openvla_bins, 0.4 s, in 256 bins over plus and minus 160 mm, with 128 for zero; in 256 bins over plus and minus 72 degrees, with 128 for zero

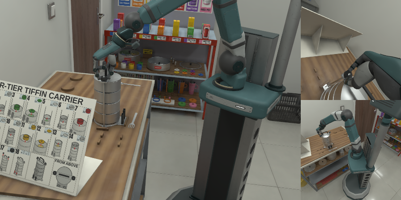R -180 -91 1220, -7 90 43, -97 4 -25, 10, tips 12 28 124, 15 64 125, 7 44 67. Base. Camera 1620, 6 -89 -45

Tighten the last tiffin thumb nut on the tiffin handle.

128 127 129 95 161 144 0 126 118 131 127 139 132 128 128 129 128 128 128
